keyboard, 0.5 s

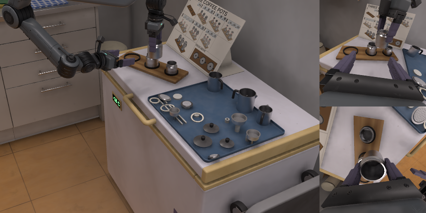R 3 809 1657, 0 100 0, -30 0 -95, 67. L -132 832 1584, 70 22 68, 70 0 -71, 94. Base. Camera 951, 2 57 82, 100 -3 0

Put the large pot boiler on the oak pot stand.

R> a89 r9 w88 e48 x11
